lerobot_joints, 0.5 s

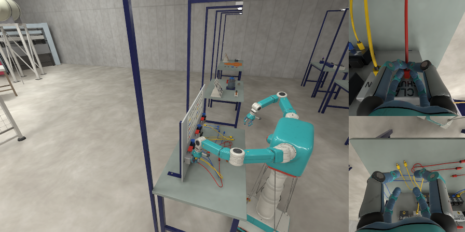R joints 92 87 -89 129 89 -66 1, 403 -302 257, 25 7 -97, 45 88 18, 44, tips 0 -29 124, 29 0 123, 0 28 123, -29 0 123. L joints 76 63 -75 61 90 -76 -14, 598 463 210, 17 7 -98, -87 47 -12, 11, tips 0 8 120, 8 0 121, 0 -17 123, -16 0 123. Torso joints 482. Base. Camera 86 1409 1230, 53 -70 -48, -81 -59 -2
{"right_j1.pos": 91.8, "right_j2.pos": 86.8, "right_j3.pos": -88.8, "right_j4.pos": 129.3, "right_j5.pos": 89.4, "right_j6.pos": -65.8, "right_j7.pos": 0.6, "right_grip.pos": 35, "right_thumb_x.pos": 0.0, "right_thumb_y.pos": -28.7, "right_thumb_z.pos": 123.5, "right_index_x.pos": 28.6, "right_index_y.pos": 0.0, "right_index_z.pos": 123.4, "right_middle_x.pos": 0.0, "right_middle_y.pos": 28.4, "right_middle_z.pos": 123.4, "right_ring_x.pos": -28.7, "right_ring_y.pos": 0.0, "right_ring_z.pos": 123.1, "left_j1.pos": 76.1, "left_j2.pos": 62.9, "left_j3.pos": -75.0, "left_j4.pos": 60.9, "left_j5.pos": 89.7, "left_j6.pos": -76.2, "left_j7.pos": -13.8, "left_grip.pos": 9, "left_thumb_x.pos": 0.0, "left_thumb_y.pos": 7.8, "left_thumb_z.pos": 120.4, "left_index_x.pos": 7.9, "left_index_y.pos": 0.0, "left_index_z.pos": 120.9, "left_middle_x.pos": 0.0, "left_middle_y.pos": -16.5, "left_middle_z.pos": 122.8, "left_ring_x.pos": -16.5, "left_ring_y.pos": 0.0, "left_ring_z.pos": 122.7, "t1.pos": 481.8, "forward.pos": 0.0, "left.pos": 0.0, "turn_left.pos": 0.0}

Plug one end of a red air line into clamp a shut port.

{"right_j1.pos": 91.8, "right_j2.pos": 86.9, "right_j3.pos": -88.8, "right_j4.pos": 129.4, "right_j5.pos": 89.3, "right_j6.pos": -65.8, "right_j7.pos": 0.6, "right_grip.pos": 35, "right_thumb_x.pos": 0.0, "right_thumb_y.pos": -28.8, "right_thumb_z.pos": 123.5, "right_index_x.pos": 28.7, "right_index_y.pos": 0.0, "right_index_z.pos": 123.4, "right_middle_x.pos": 0.0, "right_middle_y.pos": 28.2, "right_middle_z.pos": 123.4, "right_ring_x.pos": -28.8, "right_ring_y.pos": 0.0, "right_ring_z.pos": 123.1, "left_j1.pos": 75.8, "left_j2.pos": 63.8, "left_j3.pos": -74.9, "left_j4.pos": 62.6, "left_j5.pos": 89.6, "left_j6.pos": -76.2, "left_j7.pos": -13.0, "left_grip.pos": 0, "left_thumb_x.pos": 0.0, "left_thumb_y.pos": -14.3, "left_thumb_z.pos": 102.4, "left_index_x.pos": -25.3, "left_index_y.pos": 0.0, "left_index_z.pos": 89.9, "left_middle_x.pos": 0.0, "left_middle_y.pos": 21.4, "left_middle_z.pos": 90.8, "left_ring_x.pos": 21.5, "left_ring_y.pos": 0.0, "left_ring_z.pos": 90.8, "t1.pos": 481.8, "forward.pos": 0.0, "left.pos": 0.0, "turn_left.pos": 0.0}
